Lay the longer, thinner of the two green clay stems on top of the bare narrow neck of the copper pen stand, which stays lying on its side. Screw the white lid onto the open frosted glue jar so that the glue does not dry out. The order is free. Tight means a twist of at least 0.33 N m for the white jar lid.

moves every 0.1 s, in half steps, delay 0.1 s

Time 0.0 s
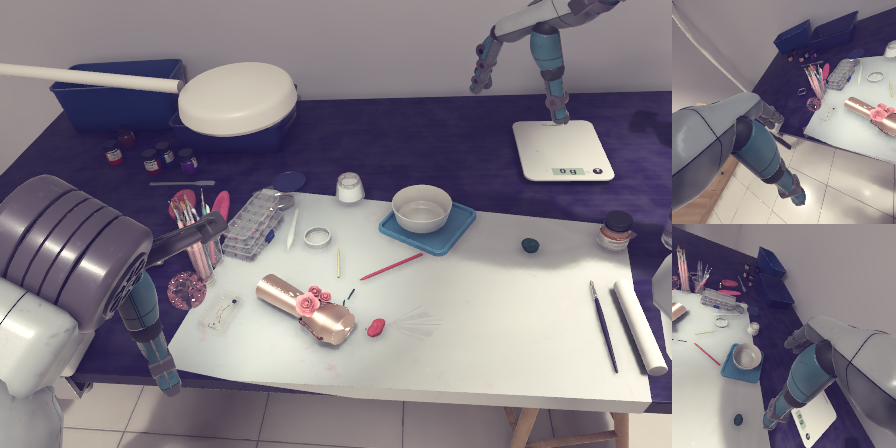C540 R559601435499600501438499578119t521486652i530630654m506630655e685547376 L436613342499600500562501422119t522514652i530370654m506370654e404604226

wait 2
R502500501
R505502503500502500500
R508502506
R510502507499504502500
R514504509498506504500e509510495
R515506510499506502500
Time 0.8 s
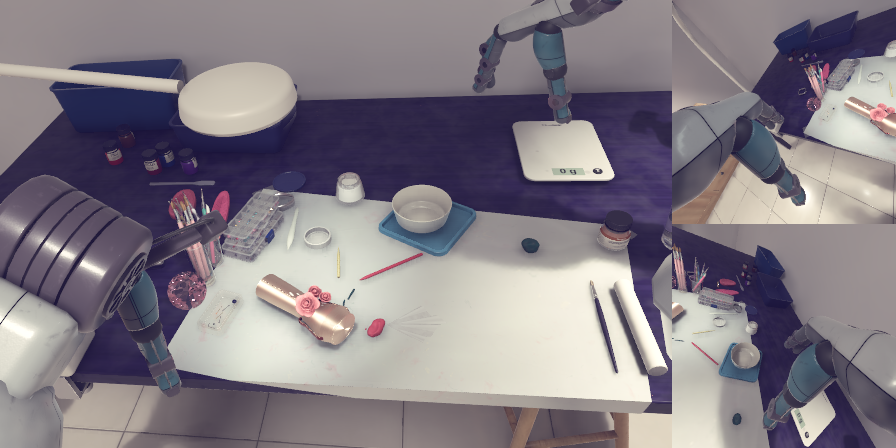C540 R561602436498600500440499580119t521486652i530630654m506630655e687549376 L436613342500600500562501422119t522514652i530370654m506370654e404604226

R519506511499506502500
R521508512496506503500e513522495
R522508515496508503500e514518493
R523512513498510504500e514522493
R524514514498510504500e517526493
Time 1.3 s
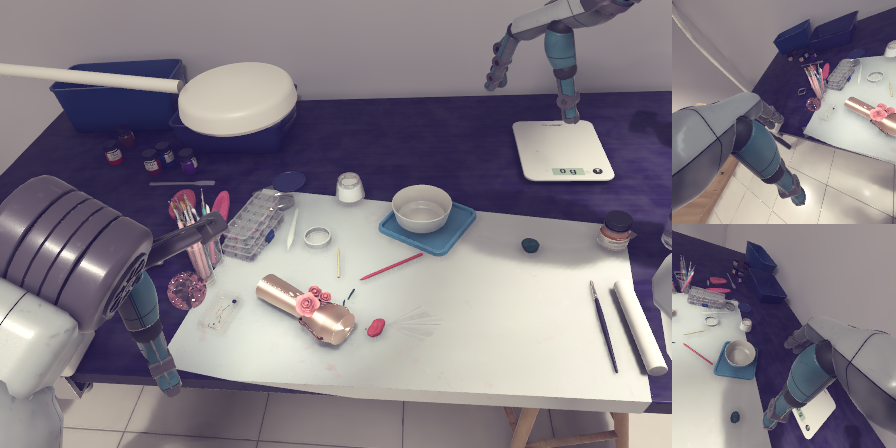C540 R566604439495600498445499584119t521486652i530630654m506630655e691555374 L436613342500600500562501422119t522514652i530370654m506370654e404604226

R524514514496508503500
R524516516496510503500
R521520517496510505500e509534500
R519522516496510505500
R518524513496510505500
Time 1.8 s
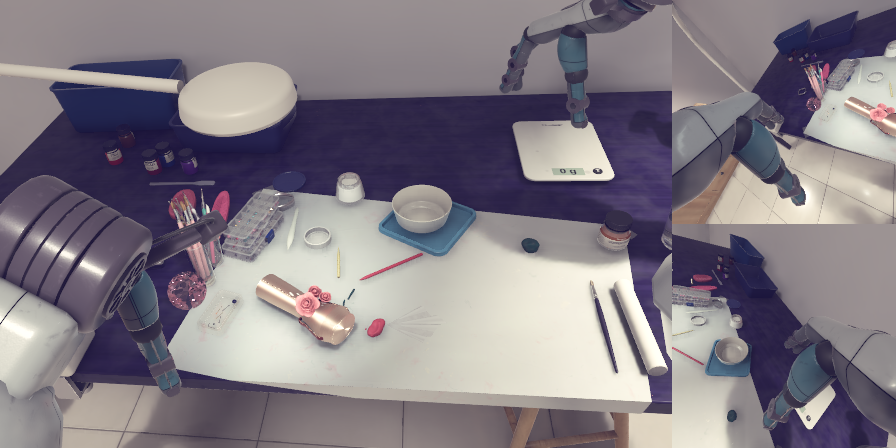C540 R572608443491599495453500588119t521486652i530630654m506630655e694565374 L436613342500600500562501422119t522514652i530370654m506370654e404604226

R516526512494510504500
R512528512494510504500e505540503
R506530512494508504500e501546507
R500532509494508504500e498548510
R498534510494508504500e498550510
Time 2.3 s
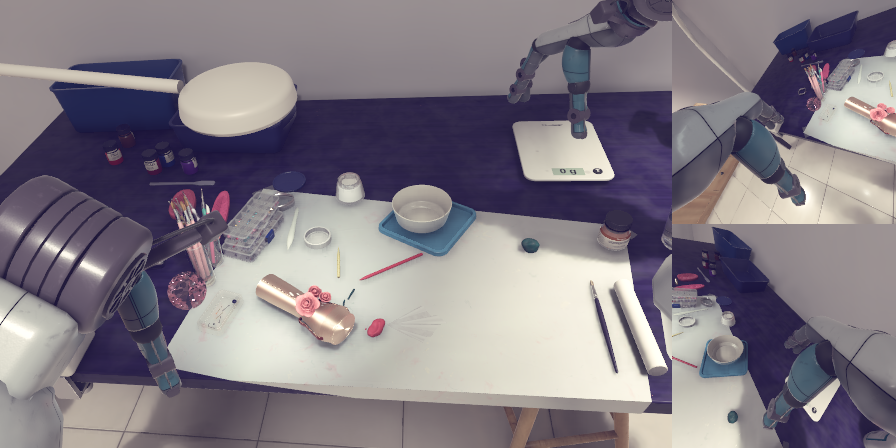C540 R575616447485598490461503592119t521486652i530630654m506630655e695578375 L436613342500600500562501422119t522514652i530370654m506370654e404604226

R491534509493506506500e491552514
R486532507493506506500e488554516
R480534504494506504500e482554520
R471534504495504502500e478548523
R465530503495502502500e475544524
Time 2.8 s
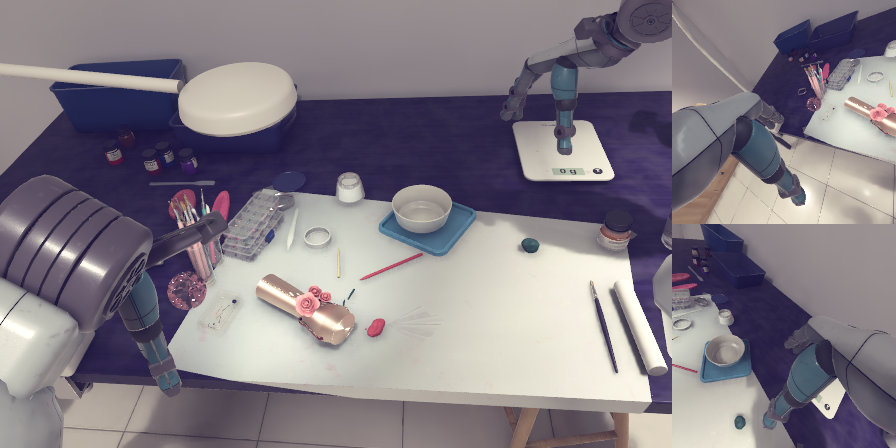C540 R571625448480597485466508594119t521486652i530630654m506630655e691591380 L436613342499600500562501422119t522514652i530370654m506370654e404604226

R460530501495502502500e467542528
R456528499495502502500e467542527
R452522499e465538528
R446522497497500501500e459530531
R443518495496498500500e459524531
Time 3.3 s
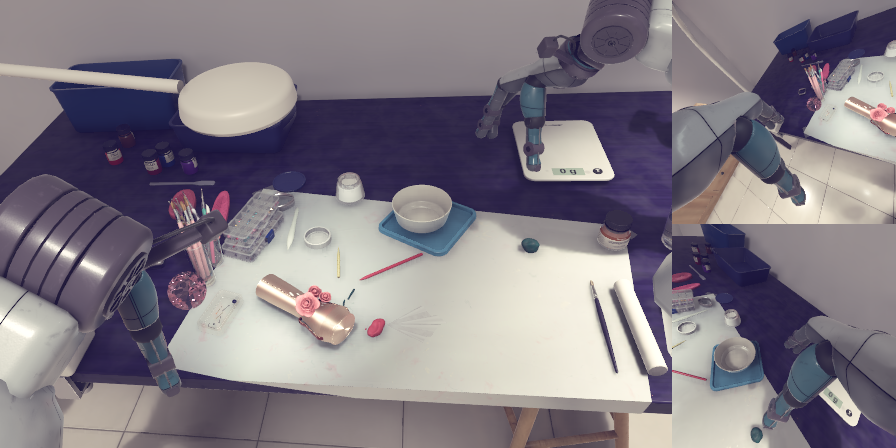C540 R559632448479596481467512594119t521486652i530630654m506630655e681602388 L436613342499600500562501422119t522514652i530370654m506370654e404604226

R441514494e453520533
R439510493499498497500e451516534
R438508490e449512533
R436504490501496498500e450506531
R439502489502496496500e450500531
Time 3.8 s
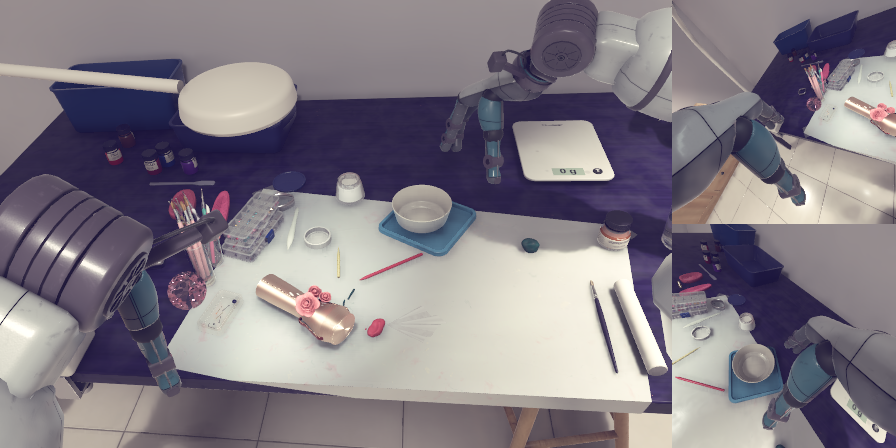C540 R544635446480596478466514593119t521486652i530630654m506630655e671605395 L436613342499600500562501422119t522514652i530370654m506370654e404604226

R439498489504496495500e448498531
R439496489504496495500e446496530
R442494488504496495500e447490528
R443492489504498495500e450484527
R445488489507498494500e450482525
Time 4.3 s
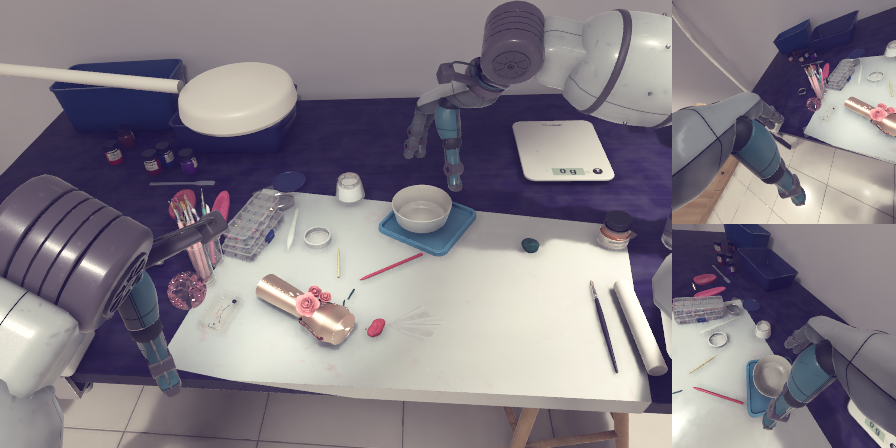C540 R528635443485597480463513592119t521486652i530630654m506630655e656605403 L436613342499600500562500422119t522514652i530370654m506370654e404604226

R450488489507496494500e449480522
R454486489507496494500e453478520
R456486490507498494500e456476519
R460486490509498495500e459474516
R462484491509498495500e460472514
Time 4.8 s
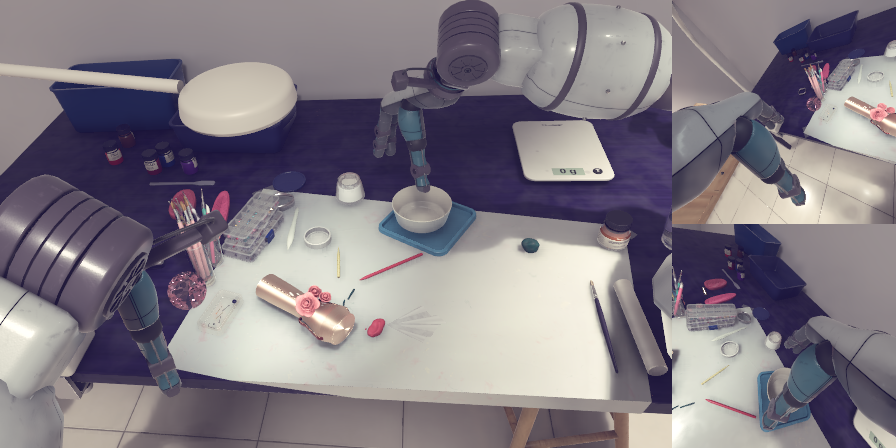C540 R513631441491599486462509592119t521486652i530630654m506630655e641597410 L436613342499600500562501422119t522514652i530370654m506370654e404604226

R466484493509498495500e461474512
R470484493507498494500e466476511
R472486493507498494500e464476510
R476486495509500495500e474476508
R478486496508500497500e475478506
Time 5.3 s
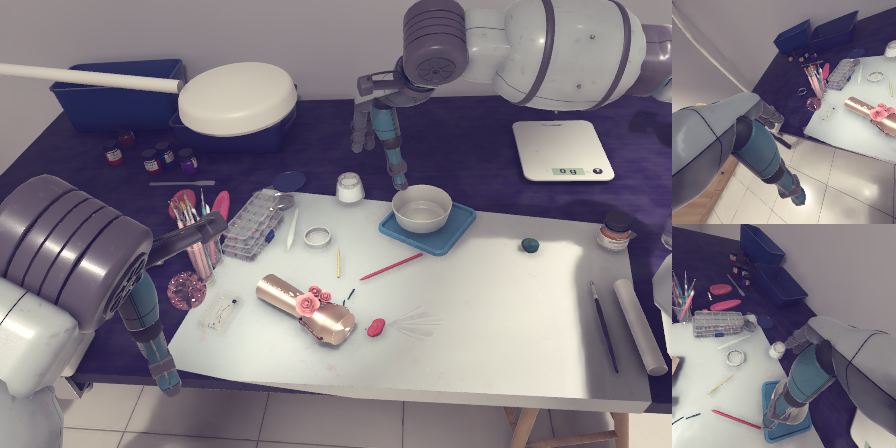C540 R505627439497600494460505592119t521486652i530630654m506630655e632591413 L436613342499600500562501422119t522514652i530370654m506370654e404604226

R482488496506500496500e478480505
R486490498504500497500e480482504
R487492498504500497500e485486504
R489492499504500497500e488486503
R492494498504500497500e490490502
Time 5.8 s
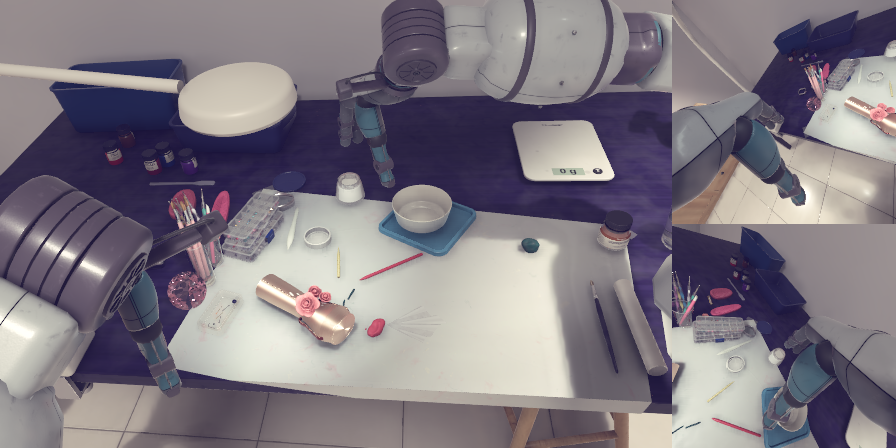C540 R501624438499600498461501592119t521486652i530630654m506630655e627587414 L436613342499600500562501422119t522514652i530370654m506370654e404604226

R495494497e493492501
hold
hold
R497502501
R481518502502504501500t500503501i500497501m500496500
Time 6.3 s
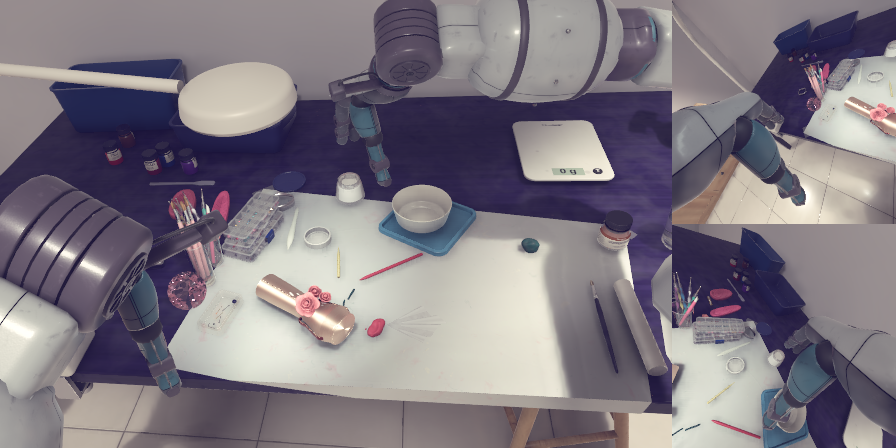C540 R500624438500600500461501592119t521486652i530630654m506630655e625585414 L436613342500600500562501422119t522514652i530370654m506370654e404604226

R463536503502508501500t500507501i500493501m500493500
R448556502500512500500t500510501i500490501m500490500
R438566504500514500500t500511500i500490500m500489500e429522506
R432574503500514500500t500510500i500490500m500489500e425526504
R434574504502514501500t500510500i500490500m500489500e424530502
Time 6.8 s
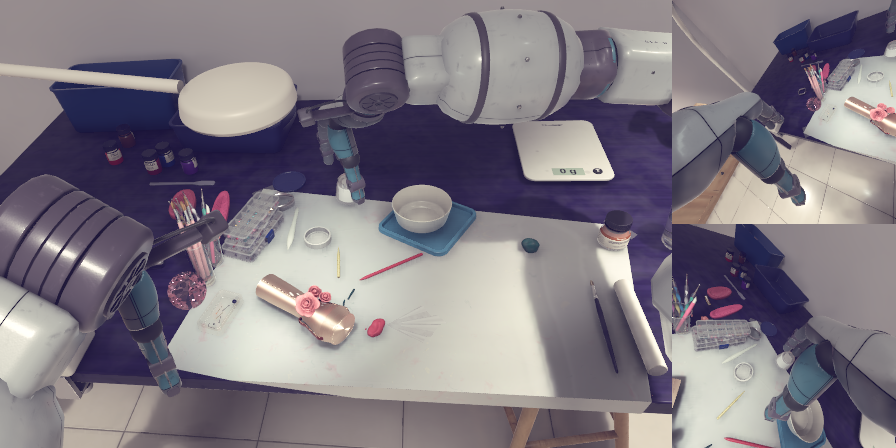C540 R488636439500600499470501595099t522499653i530617655m506618654e610591416 L436613342499600500562501422119t522514652i530370654m506370654e404604226

R444574502502512501500t500506500i500489500m500489500e436534499
R455570501502508501500t500506500i500496500m500495500e451532497
R471556501t500505500i500497500m500496500
R484540501m500499500
R493520501t500513500i500491500m500495500
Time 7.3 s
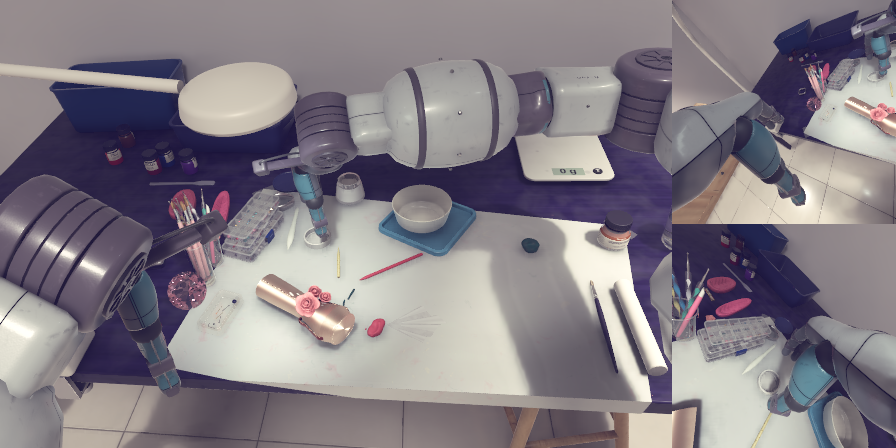C540 R475654440500600500477500597078t522509653i530607655m506607654e598599415 L436613342499600500562501422119t522514652i530370654m506370654e404604226

Rt500501500i500499500m500499500
R500500500
hold
R500502500t500498500
R501516498
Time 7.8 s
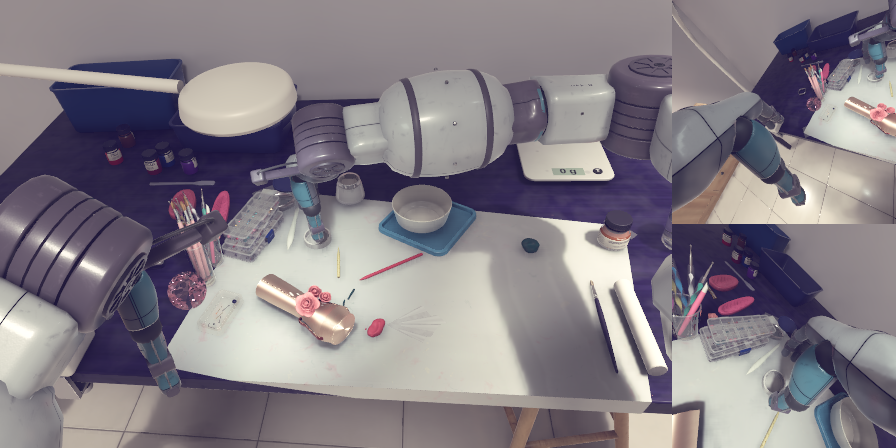C540 R475656440500600500477500597074t521511653i530605655m506605654e597599415 L436613342500600500562501422119t522514652i530370654m506370654e404604226

R503530495
R503534495
R501530498e503508499
R500526500
R500522500
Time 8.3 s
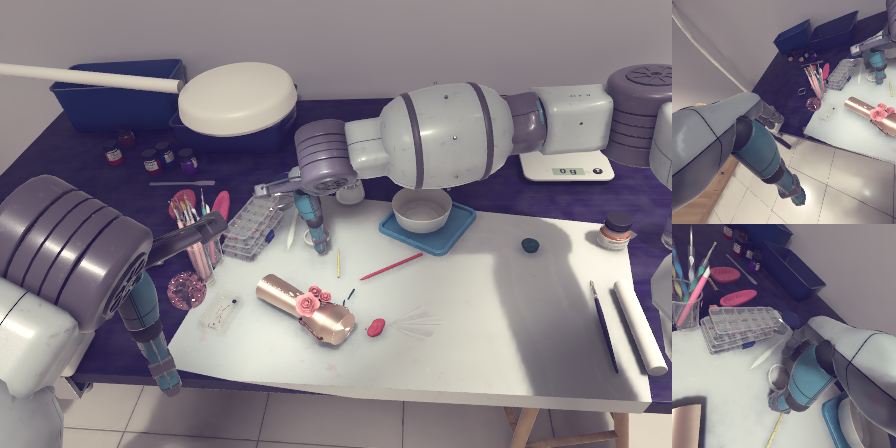C540 R475662439500600500477500597074t521511653i530605655m506605654e598602415 L436613342500600500562501422119t522514652i530370654m506370654e404604226

R500514500
hold
hold
R500502500
R500504500
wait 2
R500502500t500504500i500497500m500497500
R500500500t500507500i500494500m500493500
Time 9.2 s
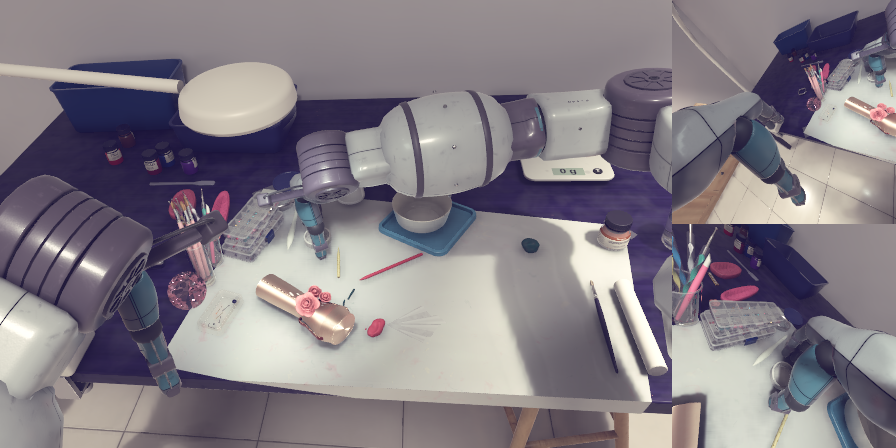C540 R475665439500600501477499597074t521511653i530605655m506605654e598604414 L436613342499600500562501422119t522514652i530370654m506370654e404604226

Rt500510500i500490500m500490500
Rt500511500i500489500m500489500
Rt500510500i500488500m500489500
Rt500509500i500488500m500489500
Rt500509500i500494500m500495500
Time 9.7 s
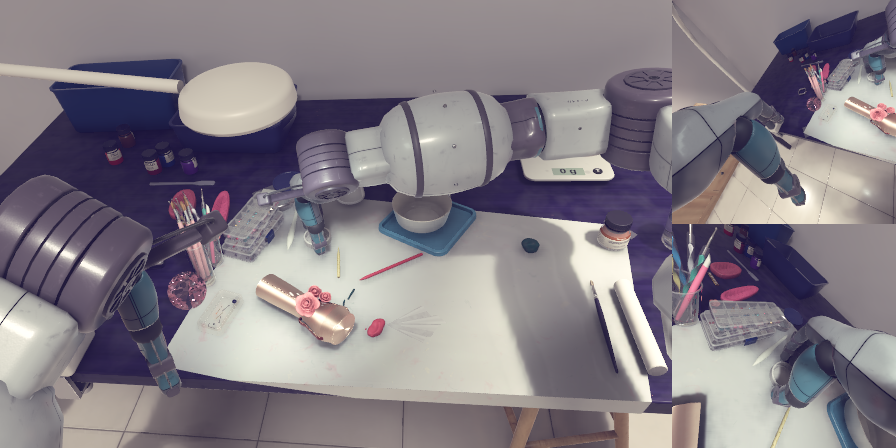C540 R475665439500600500477500597049t522523653i530593655m506592655e598603414 L436613342500600500562501422119t522514652i530370654m506370654e404604226

Rt500500499i500498499m500500499
Rt500505499i500497499m500500499
Rt500510498i500493499m500497499
Ri500493499
Rt501512498i500491498m500495499
R501496498t501512498m500494499 Lt500499500i500501500m500502500
R504472497 Lt500495501i500505501m500505500
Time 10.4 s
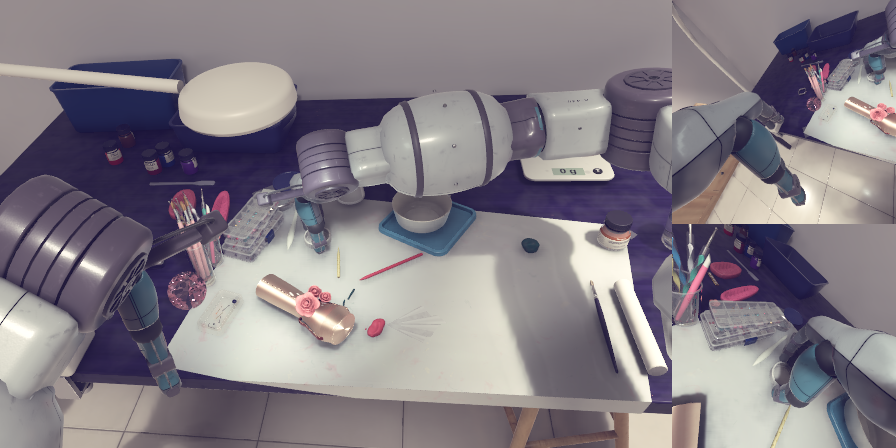C540 R475665439500600500477500597044t522525653i530589655m506589654e598603414 L436613342500600500562501422119t522514652i530370654m506370654e404604226

R507444494500498500500e509472504 Lt500492501i500508501m500508500
R515418487502490501500e526458506 Lt500490501i500510501m500510500
R520408481502480501500e539456505 Lt500490500i500510500m500511500
R524424478504464502500e558466503 Lt500489500i500510500m500511500
R524452478505452503500e571482500 Lt499489500i500510500m500511500
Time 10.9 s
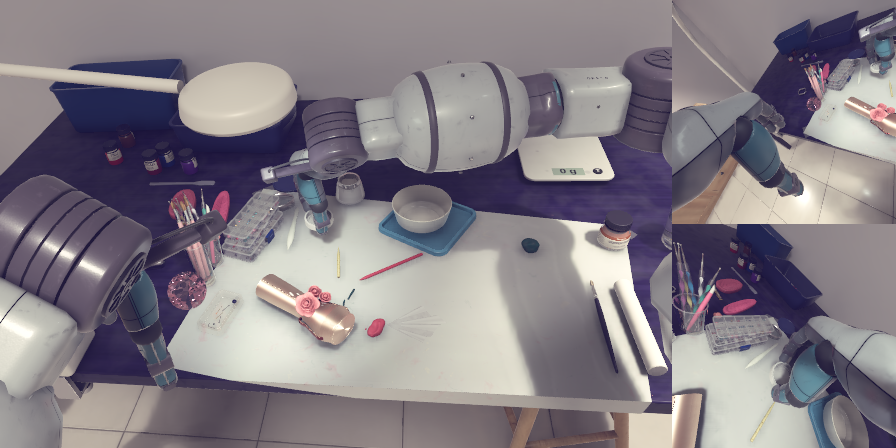C540 R478647436499600502466498594044t522524653i530588654m505588655e606594416 L436613342500600500562501422096t522500653i530384655m506383654e404604226

R524470478506446505500e577490497 Lt500490501i500505500m500504500
R524474478506446505500 Lt500499500i500499500
R526474479504446506500 Lt500499500i500501500m500502500
R526478479503446508500 Lt500495500i500505500m500503500
R525480481503446508500e568494488 Lt501480499i500514500m500508500
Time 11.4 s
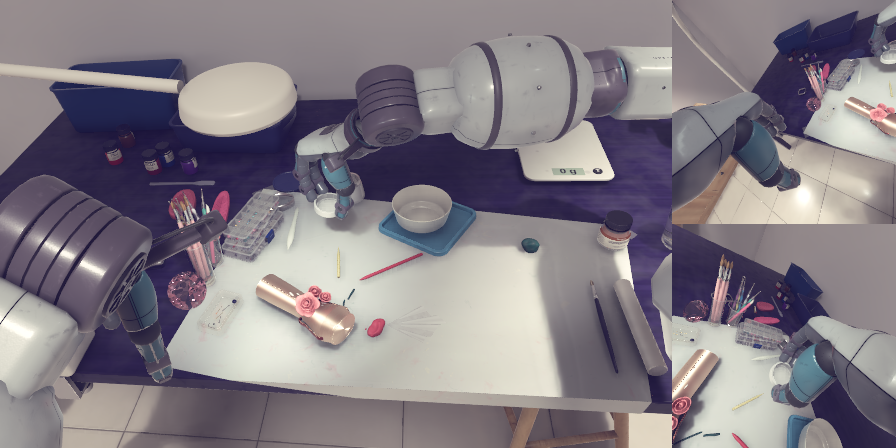C540 R485639430493600507426490566044t522524653i530588654m505588655e626593414 L436613342500600500562501422081t522492653i530391655m506391654e404604226

R525482481503444508500e561492487 L503500504501500498500t500501500i500499500m500501500
R525482481500444509500e555496486 L516504517509498491500t500506500i500497500
R525484481500446509500e551500486 L534508536520498481500t499511500
R524486483499446511500e544502488 L550510553529498472500
R524490483498444510500 L561514562534496465500
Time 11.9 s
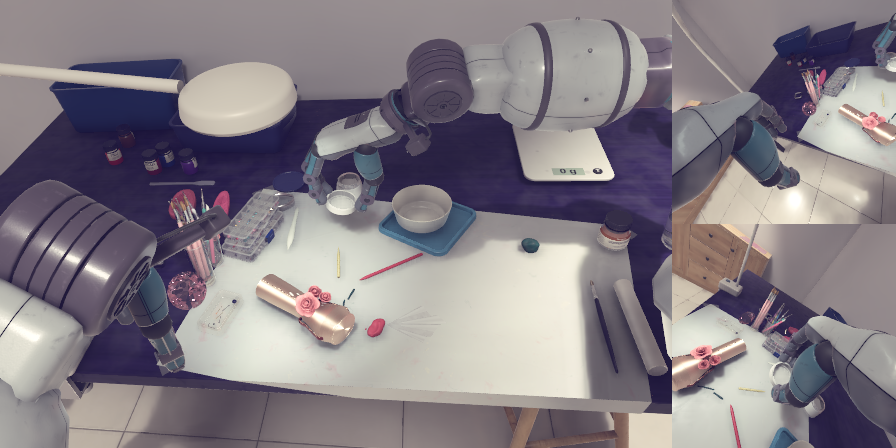C540 R490634424484599505405483526044t522524653i530588654m505588655e638591411 L440614346507599508563502422076t522490654i530393655m506393654e404606227

R524490483496444509500 L565518568538496463500
R523492484496446509500 L566518571540496462500
R523492484496446509500 L568520570541494460500e523578508
R522494482496446509500 L570520571541494460500e529586514
R522496482494444508500 L570520571541496460500e538598518
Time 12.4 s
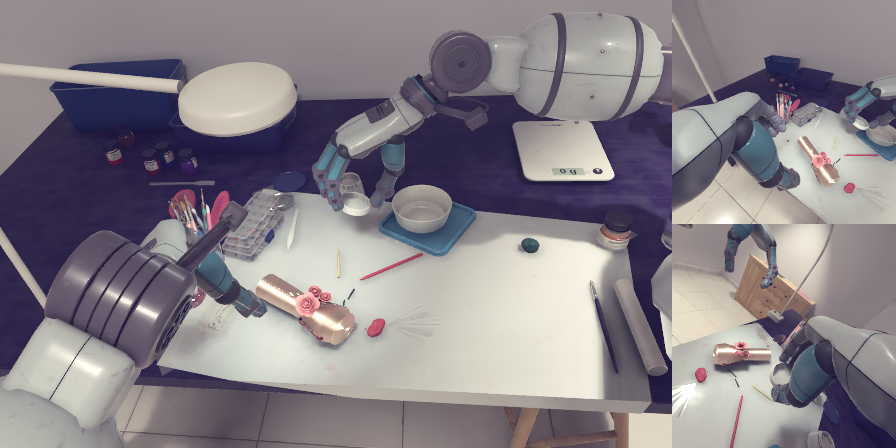C540 R497631418475597493407474472044t522524653i530588654m505588655e643597409 L461618368540581543568505426078t521491653i530393655m506393654e410628232

R521500483493444506500 L572522572541496460500e550610526
R518500484493448506500 L571524574540494462500e563622535
R516500485493454506500 L573526575540494463500e580630542
R513500491494464504500 L574528577532496471500e587622555
R510502494496474500500 L574532577523496480500e588604566
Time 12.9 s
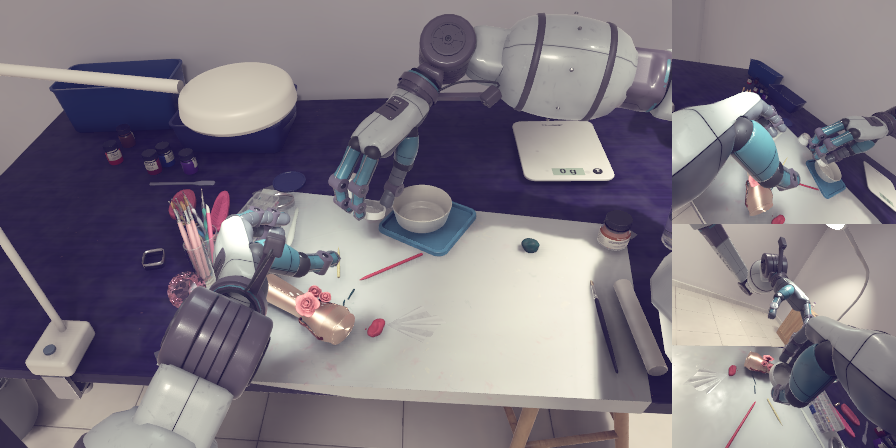C540 R502630414475594479429467438044t522524653i530588654m505588655e637602411 L479622387559547565572506430078t521491653i530393655m506393654e422652240

R506502496498486499500 L569534575512498488500e577576570
L559532566e562552565
R500500500 L547524551e546532553
L537520538e537524540
L529516532e529518532
